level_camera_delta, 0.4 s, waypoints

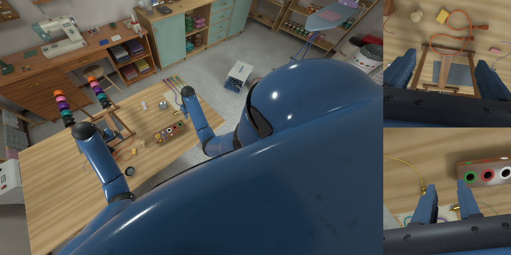R -20 749 495, 0 100 0, -82 0 -57, 33. L -437 656 259, -13 98 18, -81 0 -58, 94. Camera 937, 0 88 47, 100 0 0

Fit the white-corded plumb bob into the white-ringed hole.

R418528468500502501500 L479497425511500508500
